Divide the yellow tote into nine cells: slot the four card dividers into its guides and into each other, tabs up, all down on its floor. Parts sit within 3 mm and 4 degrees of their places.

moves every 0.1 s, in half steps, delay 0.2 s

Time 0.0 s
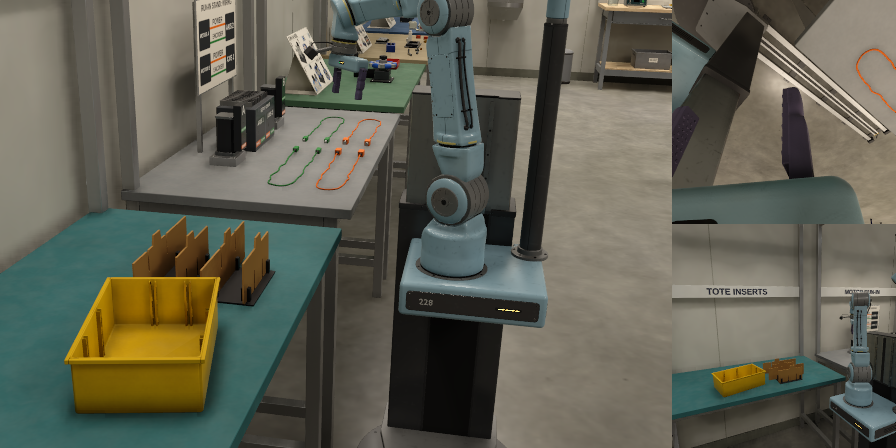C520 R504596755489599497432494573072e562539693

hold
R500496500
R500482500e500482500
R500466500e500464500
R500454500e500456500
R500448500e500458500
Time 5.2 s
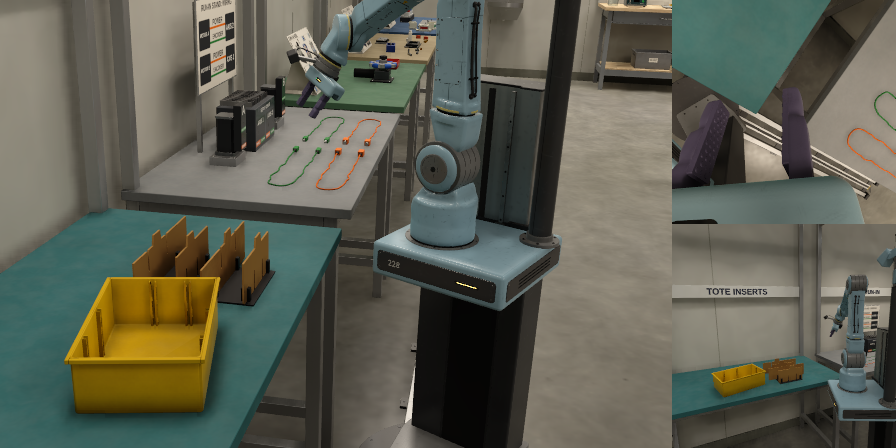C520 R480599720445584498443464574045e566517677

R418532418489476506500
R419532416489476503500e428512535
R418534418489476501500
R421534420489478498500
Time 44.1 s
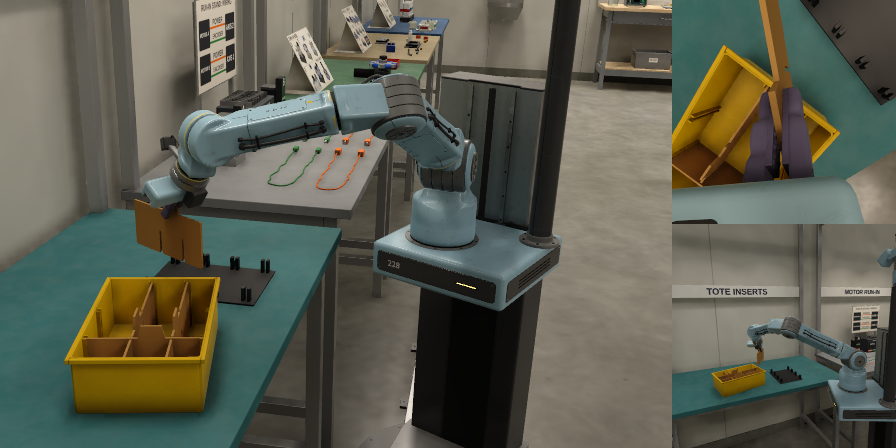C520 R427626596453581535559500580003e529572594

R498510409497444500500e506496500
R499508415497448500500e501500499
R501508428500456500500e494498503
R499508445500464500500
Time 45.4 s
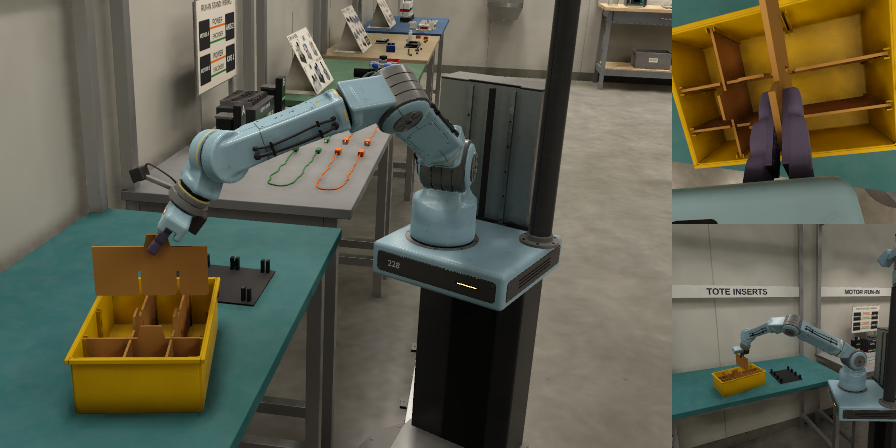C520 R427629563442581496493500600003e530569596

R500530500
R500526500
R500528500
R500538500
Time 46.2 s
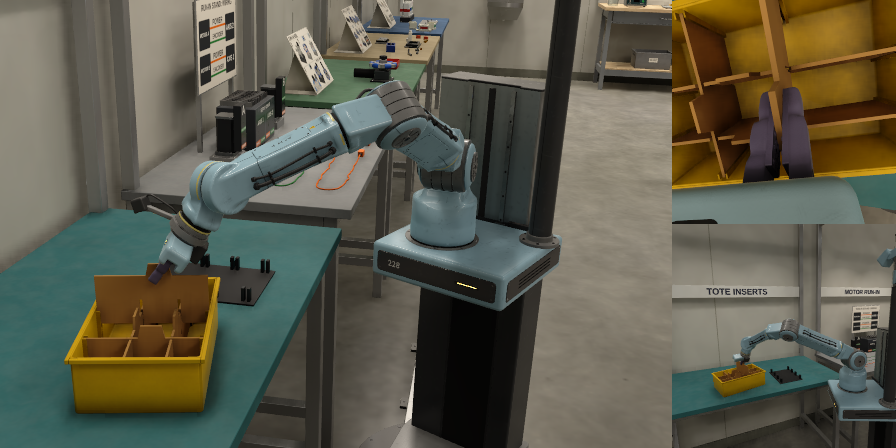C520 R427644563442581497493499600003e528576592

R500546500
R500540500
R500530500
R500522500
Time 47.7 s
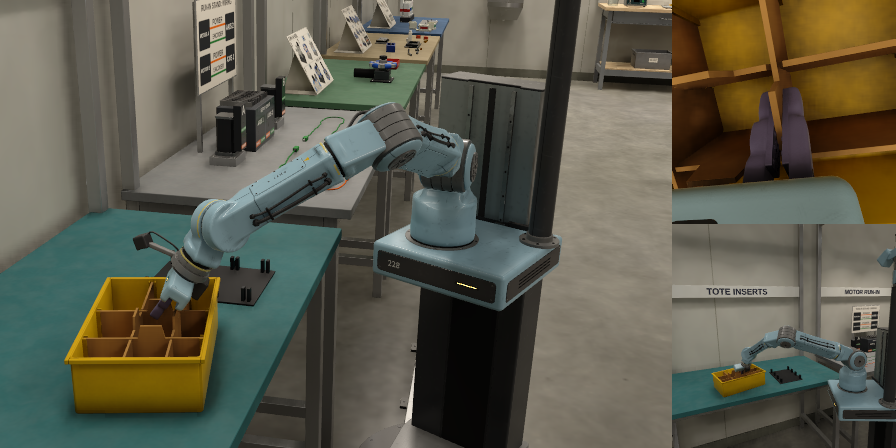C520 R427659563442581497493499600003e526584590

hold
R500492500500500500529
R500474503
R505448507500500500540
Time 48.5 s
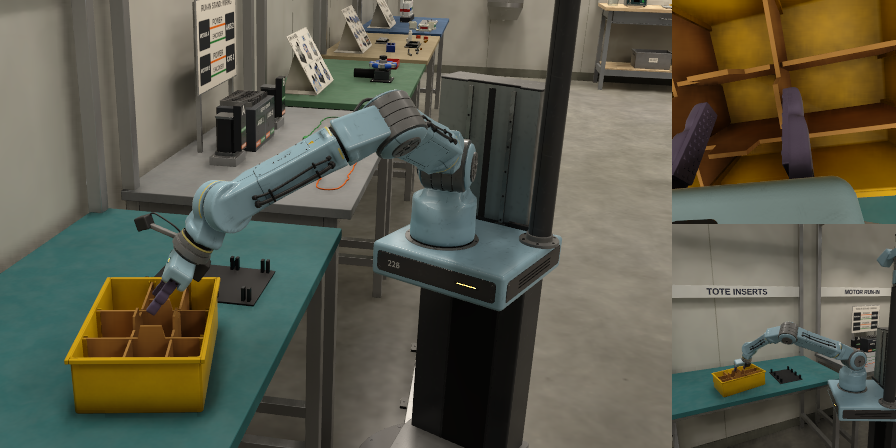C520 R428648564442581496493499600063e529577592

R556448548
R544462537e540446528
R530476527
R518486516
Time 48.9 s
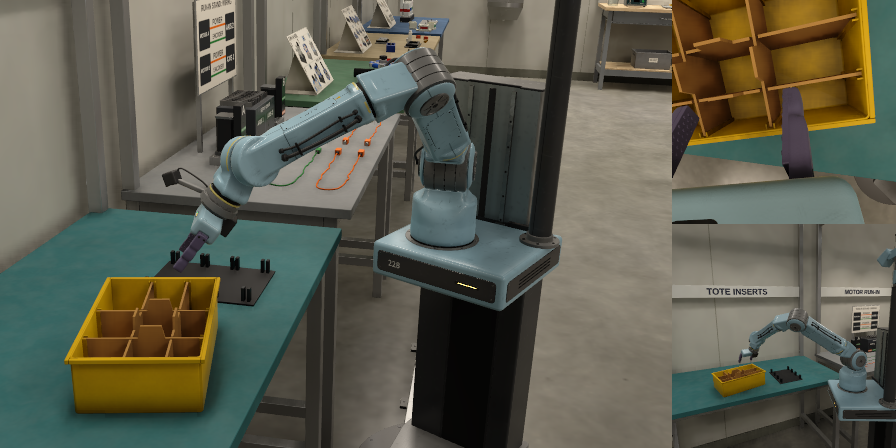C520 R439633574441581496493500600072e541560598

R509494508
hold
hold
hold
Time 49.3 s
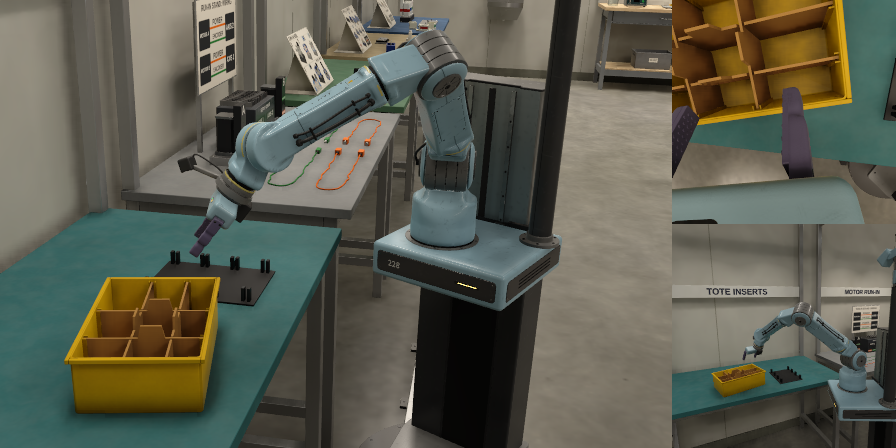C520 R444629578442581496493499600072e546554601

hold
hold
hold
hold
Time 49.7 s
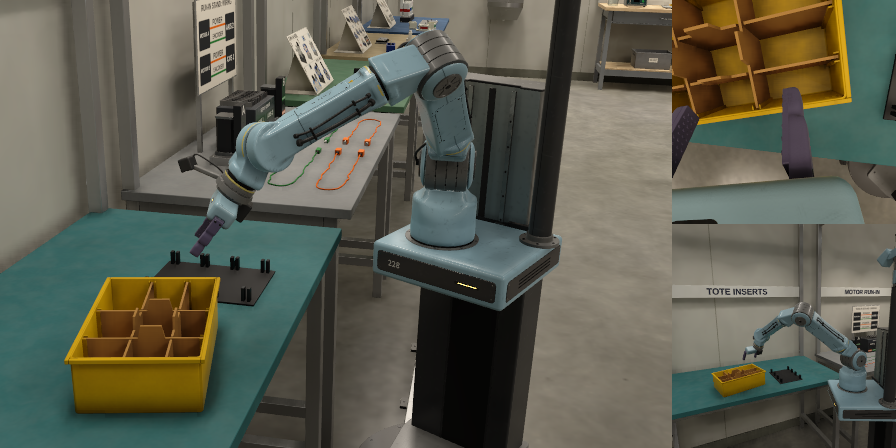C520 R444629578442581497493499600072e546554601

hold
hold
hold
hold
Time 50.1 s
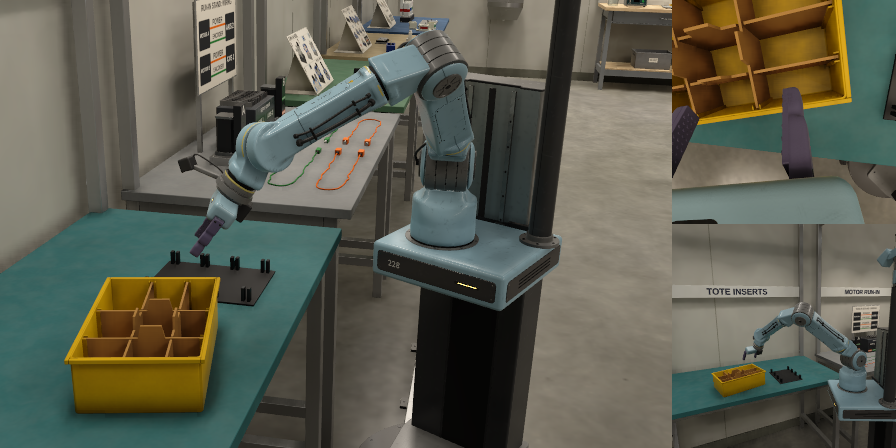C520 R444629578442581497493499600072e546554601

done
